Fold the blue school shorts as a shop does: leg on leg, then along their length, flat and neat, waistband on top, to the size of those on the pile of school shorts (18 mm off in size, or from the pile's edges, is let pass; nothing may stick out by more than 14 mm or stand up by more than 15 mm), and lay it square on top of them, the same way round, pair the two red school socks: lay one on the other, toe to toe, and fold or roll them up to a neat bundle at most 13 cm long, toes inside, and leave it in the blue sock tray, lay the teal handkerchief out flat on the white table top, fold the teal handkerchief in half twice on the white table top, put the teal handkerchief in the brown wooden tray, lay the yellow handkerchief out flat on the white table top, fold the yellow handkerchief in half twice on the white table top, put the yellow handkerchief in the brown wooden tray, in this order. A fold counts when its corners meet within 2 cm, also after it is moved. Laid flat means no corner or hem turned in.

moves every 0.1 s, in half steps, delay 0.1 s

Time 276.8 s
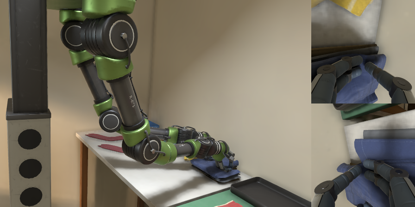C512 R592634559552576538435564460003t500488645i512509646m488509646e491583472 L578633587555577532564436543004t500512645i512490646m488491646e453582550

Ri500503501m500503501 Li500498501m500497501
Rm500504501
Ri500503501 Lm500497501
R500500498i500503501m500504501 L498502500i500498501m500497501
Ri500503501 Lm500497501
R500502498i500503501m500504502 L498502500
L498502500m500497501
R500502498i500503501 L498504500
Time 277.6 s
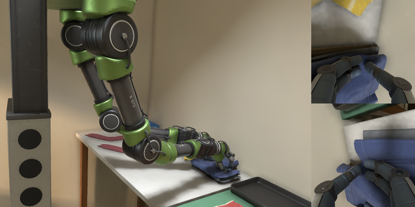C512 R592634559552577538434564460005t500488645i512510646m488510646e491583472 L579634587555577532564436543005t500512645i512490647m488490646e453582550

R500502498 L498504500m500496501
R500504498i500503501 L498504500
L498504500
R497504496i500504501 L498504500i500498500
R497504496 L498506500
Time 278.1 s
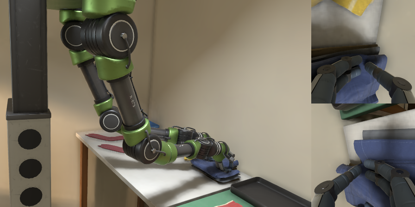C512 R592634559552576538435564460005t500488645i512510646m488510647e492583472 L579634587555577532564436543005t500512645i512490647m488490646e453582550

hold
Lm500496502
R500502498i500504502 Li500497501
Rm500505501 Lm500495502
hold
L498502500
R497496496m500505502 L496496501
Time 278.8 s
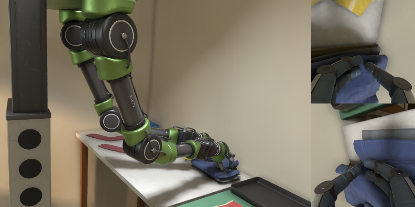C512 R592635559552576538435564460005t500488645i512510647m488510646e492582472 L579635587555577532564436543005t500512645i512490646m488490647e454582550

R497488496 L496488501
R498478498i500504501m500505502 L496478501i500497501
R500468498i500504501 L498470500i500497501
R500462502 L500464500502500498500i500498501
R503462504502498498500i500501500 L502464502i500501500m500498500
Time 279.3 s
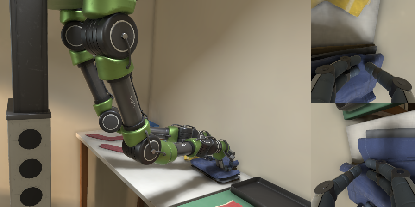C512 R592631559552577538434564460008t500488645i512513648m488514648e491583471 L579631588555577532564436543008t500512645i512487647m488487648e453583550

R510468511i500498499m500498499 L507470505501500496500m500502499
R517474518504500497500i500497499m500496499 L512478510i500502499m500503499
R522482525 L516484512501500496500m500503499
R524486527504500499500 L518486513
R522488527 L518488511
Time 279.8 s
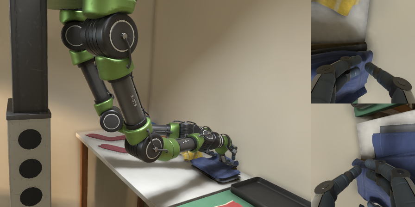C512 R595626563553575539435566461006t500488645i512512647m488511647e493582473 L581626589557575533562434543006t500512645i512489647m488488647e453582550

R522488527504498497500 L518490511499500496500
R520492527 L518494511
R520498527504500497500 L520498513501500494500
R522504527504500497500 L520506513
R520510525504500497500 L518514513501500496500
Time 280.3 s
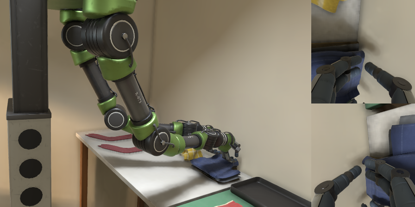C512 R601625569553574541436567462006t500488645i512511647m488511647e499578479 L586625592559574533560433543006t500512645i512489646m488489647e458580552

R517516520504500497500 L516518512501500496500
R510524515504500497500 L511526506501502494500
R503530510 L507528503
R499530504 L500530500
R496526501 L498526498
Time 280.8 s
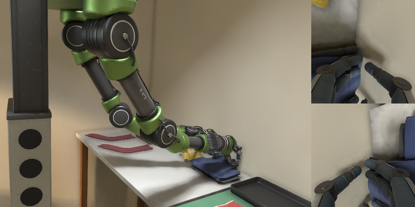C512 R604630573555572543437569464006t500488645i512511647m488511647e504573485 L589630594561572533559430542006t500512645i512489646m488489647e462578553

R496520499502498500500 L498518498
R498512498i500499500 L498510498
R498506498m500501500 L498504498
Li500499501
Ri500501500
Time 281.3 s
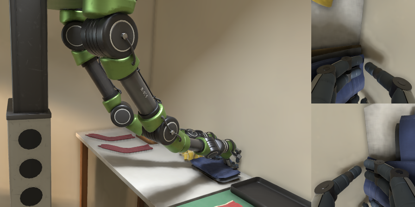C512 R604634573554572544438569464004t500488645i512510646m488509646e506571486 L589634594562571533558430542004t500512645i512490646m488490646e464577554

Rm500503500
Li500498501
Ri500502500m500503501 L498500498
R498500498 L498502498m500498501
R498502498m500503501 Li500498501
Ri500501501 L498502500
R498502498i500501501 L498502500i500497501
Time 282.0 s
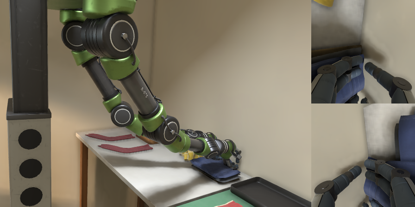C512 R604634573554572544438569464005t500488645i512511646m488510646e506570487 L589634594562571533559430542004t500512645i512490647m488490646e464577554

R498502498m500503501 L498504500
R498502498 Lm500497501
R498504498 L498504498
L498504498i500496501
R496504499m500503502
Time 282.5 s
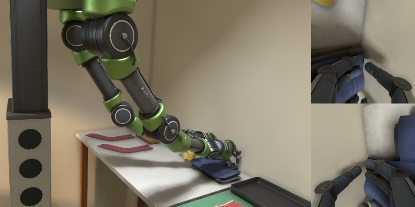C512 R604635573554572544438569464005t500488645i512510647m488510646e507570487 L589635594562571533558430542004t500512645i512491646m488490646e465576554

L498504498m500496501
hold
Rm500504501 Li500495501
R498502498
Lm500495502
Ri500502500
Ri500502501 Li500494502
Rm500505502
Ri500503501
L498504500
R496504499m500505501 Li500494502m500495501
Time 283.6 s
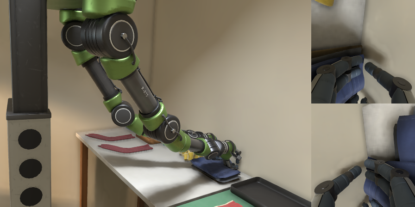C512 R604635573554572544438569464005t500488645i512511647m488510647e507570487 L589635594562571533558430541005t500512645i512490646m488490647e465576554

L496506501
L496506499
R498504498
hold
R498506498 L498506498i500494503
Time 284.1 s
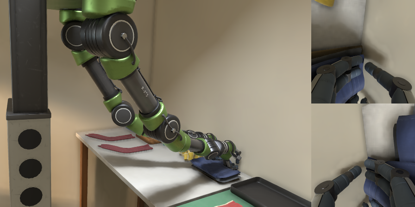C512 R604635573554572544438569464005t500488645i512511647m488510646e507569488 L589635594562571533558430542005t500512645i512490646m488490646e465576554

Lm500495502
hold
Li500493502
Rm500506502 Lm500494502
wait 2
R497494496t500494500i500509501m500512502 L496496499t500506500i500486502m500488502
R495482497t500486500i500519500m500523501 L496482499t500514500i500476501m500477501
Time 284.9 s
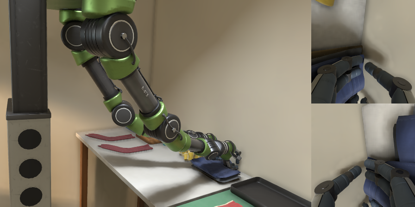C512 R604635573554572544438569464005t500488645i512510647m488510646e508569488 L589635594562571533558430542005t500512645i512490647m488490646e465576554

R493470493498502500500t500481500i500528499m500532499 L491470497498500502500t500519500i500467499m500468499
R490462489496502503500i500527498m500530498 L487462496499500504500i500469498m500470498
R486456488496500503500t500487500i500521498m500525498 L483460493497500507500i500474498m500476498
R483458482497500505500t500489501i500514499 L478462491t500505500
R481464479497500505500t500491501i500506500m500509500 L474468490497500507500i500491499m500492500
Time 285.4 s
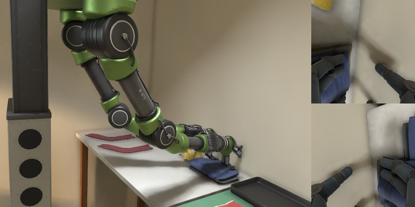C512 R603629572553573542436568463054t500470645i512541645m488542645e504573484 L587629594560574532560432543057t500531645i512457645m488458645e461578553

R480468475495500505500i500493502m500502501 L470470490t500501500i500499500m500501501
R475468467495500505500t500501500i500488502m500490502 L464470489497500507500i500512501m500512501
R472464460495500505500t500503499i500489501m500485501 L455466487497500507500i500516502m500515501
R466466452493500507500t500504500m500487501 L447466484497500509500i500514501
R464468449493498507500i500497500m500492500 L443466482498500510500
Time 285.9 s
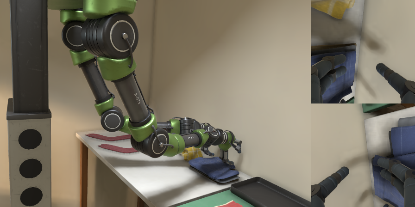C512 R598622565551577539434564461052t500466645i512533647m488537646e497579477 L580622592556577531563436544052t500533645i512464646m488465646e454582552

R464472447491498507500 L443470482498500510500m500503500
R464474447491500507500 L443474482496498511500
R465476445491500507500 L442478480496498511500
R465478445491500505500 L440480481498498510500
R465480443491500505500 L440480481498500510500
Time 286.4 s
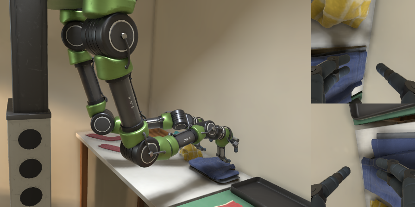C512 R591617554546582535430558457047t500468646i512531646m488531646e490584469 L568617588550582529567442546047t500533645i512469646m488469646e444586549

R465482443491502505500 L440482481498500510500
R467484442493502505500 L440482481498500510500
R467484442493502505500 L440484481497498509500
R472488448495500505500 L447486484499498508500
R475490457495500505500 L458490488
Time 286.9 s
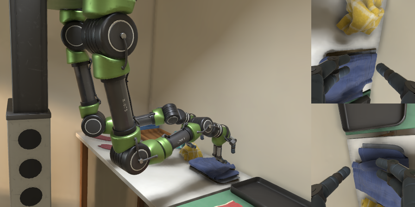C512 R584613541543585529428552455046t500468646i512531646m488531646e483587461 L555613584544586528571448547047t500533645i512469646m488469646e435588548

R484494472 L472492492499500504500
R492496487
hold
hold
hold
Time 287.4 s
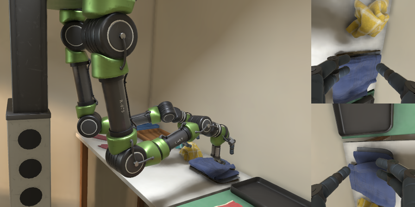C512 R581612537542586528427550453046t500468646i512531646m488531646e480588458 L550612582541587527572450548047t500533645i512469646m488469646e431589547

hold
hold
R498496490500504502500 L497498492498494500500t500506500i500494500m500494500
R501494480502506502500 L494498485494486499500t500515500i500485500m500485500
R503492465505510503500 L492500473488478500500t500522500i500478500m500478500
R503490453505512505500 L489498465484470500500t500525500i500474500m500474500
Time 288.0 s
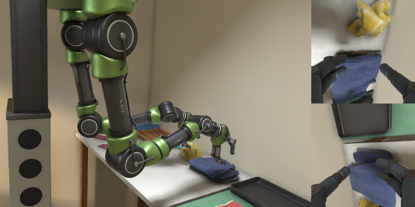C512 R581612535542587527426550455046t500468646i512531646m488531646e480588458 L550612581540587527570451552066t500542646i512459647m488459647e431589547

R504490447507516505500 L488498461482466501500t500524500i500476500m500476500
R504488447507516505500 L488500461482464501500t500520500i500483501m500483501
R504490447507516505500 L488502463482464501500i500489500m500489500
R505490451505516507500 L490502463482462503500t500506499i500493499m500493499
R505490451505516507500 L490504463480464503500
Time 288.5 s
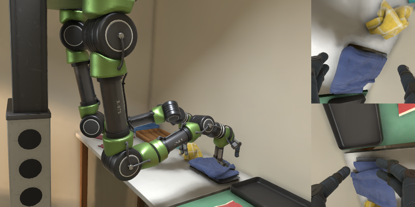C512 R583610524541587527419549466046t500468646i512531646m488531646e477589454 L548613573534591525554460574126t500574646i512429647m488429647e435588545

R505490453505516507500 L493504465480464503500
R505490453507516505500 L495504464480464501500
R503490455507516505500 L495504466480464501500
R504492457507516505500 L497504466482464501500
R504490459505516507500 L497506468482464501500
